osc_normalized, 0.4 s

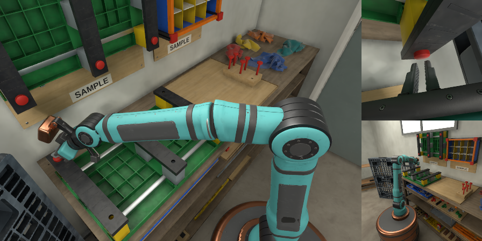R 738 503 154, 60 51 -62, -65 76 0, 13. Camera 88 510 788, 53 -48 -70, -67 -74 1

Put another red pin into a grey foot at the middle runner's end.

[-0.059, -0.601, 0.048, 0.008, -0.008, -0.084, 0.23]
